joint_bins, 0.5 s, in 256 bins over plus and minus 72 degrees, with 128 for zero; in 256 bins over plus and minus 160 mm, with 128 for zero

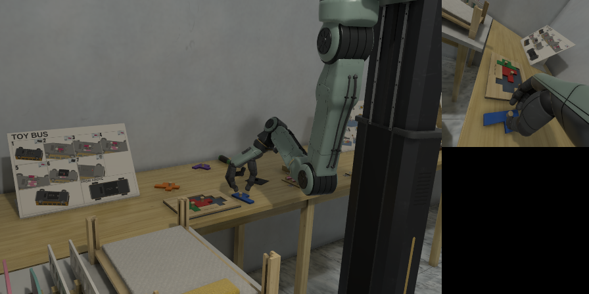R joints 89 4 107 37 -100 -68, 211 -406 51, 0 0 -100, 98 -19 0, 26, tips 19 33 148, 31 79 150, 8 78 150, -13 48 80. Torso joints 640. Base. Camera 654 918 576, -25 -93 -25, -97 25 2

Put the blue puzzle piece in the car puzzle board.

128 128 125 128 131 126 48 128 131 128 127 127 128 128 126 128 128 128 128 128 128 128 128
